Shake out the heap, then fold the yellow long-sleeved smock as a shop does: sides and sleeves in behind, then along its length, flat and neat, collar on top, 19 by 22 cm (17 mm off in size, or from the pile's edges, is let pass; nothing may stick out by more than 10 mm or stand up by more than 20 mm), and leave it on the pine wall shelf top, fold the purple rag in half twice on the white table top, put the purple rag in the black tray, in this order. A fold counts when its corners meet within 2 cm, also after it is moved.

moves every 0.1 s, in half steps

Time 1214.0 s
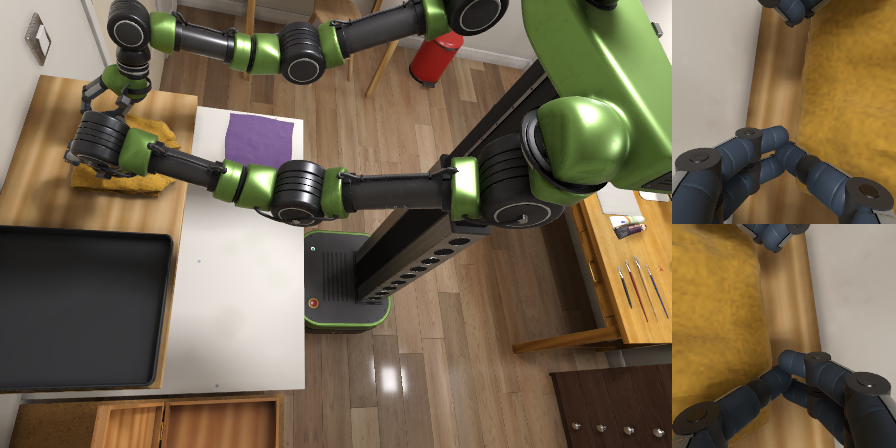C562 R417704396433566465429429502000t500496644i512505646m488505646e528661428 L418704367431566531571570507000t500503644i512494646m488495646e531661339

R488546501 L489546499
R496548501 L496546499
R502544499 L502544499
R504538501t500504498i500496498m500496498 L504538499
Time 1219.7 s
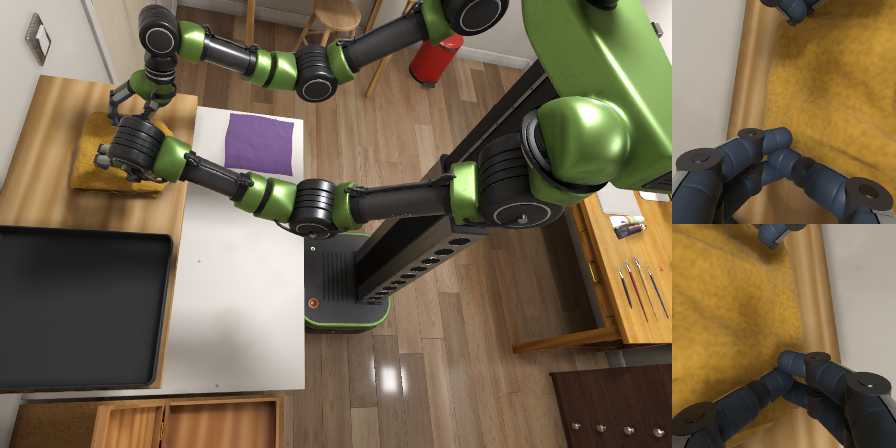C562 R431704396433566465429429502000t500498642i512504645m488503645e539676429 L432704368431566531570571507000t500498640i512497644m488497644e542676338

Rt500517489i500485492m500485492 Lt500499499i500503499m500503499
Rt500509495i500492496m500491496 Lt500504502i500498501m500498501
R504500499t500501499i500498499m500497499 L504500499t500506503i500496502m500496502
R504506499t500496502i500502501m500502501 L504504499
R504514499t500494503i500504502m500504502 L504514501m500497501
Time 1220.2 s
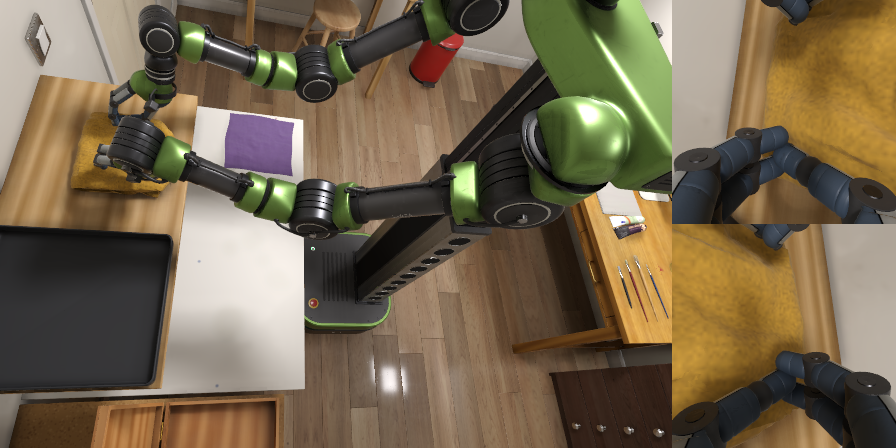C562 R431704396433566465429429502000t500499641i512503645m488503645e539676429 L432704368431566531570571507000t500502642i512494646m488494646e542676338

R504526501 L504526501
R504534501 L504536501t500497499i500503499m500503499
R504540501 L504540499t500486492i500512494m500512494
R504542501t500503498i500497498m500497498 L506542498t500476485i500520489m500520489
